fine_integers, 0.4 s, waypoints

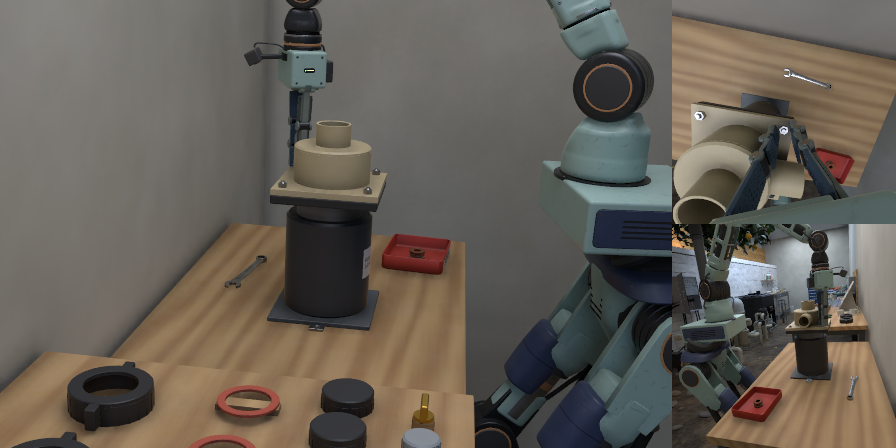R 515 -137 247, 0 0 -100, 27 -96 0, 20. Camera 507 1360 571, -4 -96 -28, -100 3 4
51457,-13654,24737,-31091,-4312,-40,2045

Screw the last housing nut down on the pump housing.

51438,-13695,24646,-26773,-16391,-13,2045
